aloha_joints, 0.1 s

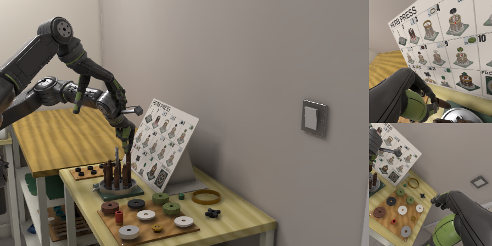R joints 14 127 33 100 -56 89 -152, 322 -331 370, 0 0 -100, 100 0 0, 96, tips 15 -12 123, 21 106 124, 4 106 125, -13 107 122, -28 104 102. L joints 115 0 -102 73 81 -99 108, 546 -7 131, 2 1 -100, -75 -66 -2, 2, tips 15 -34 124, 16 -55 126, 6 -46 63, -10 -42 56, -22 -42 51. Torso joints 290. Base. Camera -76 -1425 614, 50 83 -24, 86 -52 0
[2.010, 0.008, -1.788, 1.268, 1.418, -1.732, 1.880, 0.02, 0.015, -0.034, 0.124, 0.016, -0.055, 0.126, 0.006, -0.046, 0.063, -0.010, -0.042, 0.056, -0.022, -0.042, 0.051, 0.247, 2.222, 0.584, 1.739, -0.971, 1.557, -2.661, 1.00, 0.015, -0.012, 0.123, 0.021, 0.106, 0.124, 0.004, 0.106, 0.125, -0.013, 0.107, 0.122, -0.028, 0.104, 0.102, 0.290, 0.000, 0.000, 0.000]

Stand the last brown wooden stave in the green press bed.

[1.983, -0.073, -1.750, 1.210, 1.427, -1.839, 2.000, 0.00, 0.016, -0.045, 0.121, 0.018, -0.043, 0.121, 0.006, -0.045, 0.063, -0.010, -0.042, 0.057, -0.022, -0.042, 0.051, 0.246, 2.225, 0.586, 1.737, -0.969, 1.556, -2.660, 1.00, 0.015, -0.012, 0.123, 0.021, 0.106, 0.124, 0.004, 0.106, 0.125, -0.013, 0.107, 0.122, -0.028, 0.104, 0.102, 0.290, 0.000, 0.000, 0.000]
